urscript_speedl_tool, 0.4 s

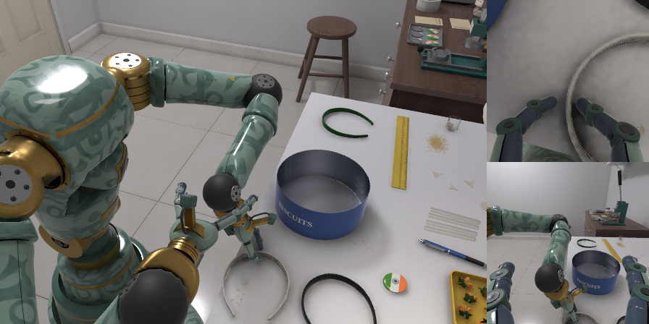R -34 385 382, 30 7 95, 95 -7 -30, 83, tips 0 -50 96, 0 49 97. L 34 673 507, 40 91 -5, -13 0 -99, 14, tips 0 12 97, 0 -13 97. Camera 1436, 0 65 76, 100 0 0

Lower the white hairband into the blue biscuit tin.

speedl(in_tool([0.000, 0.000, 0.000, 0.00, 0.00, 0.00]), a=5) # right
rq_move(0) # right
set_thumb([0.000, 0.000, 0.000]) # right
set_index([0.000, 0.000, 0.000]) # right
speedl(in_tool([0.000, 0.000, 0.000, 0.00, 0.00, 0.00]), a=5) # left
rq_move(255) # left
set_thumb([0.000, -0.019, 0.000]) # left
set_index([0.000, 0.014, 0.000]) # left
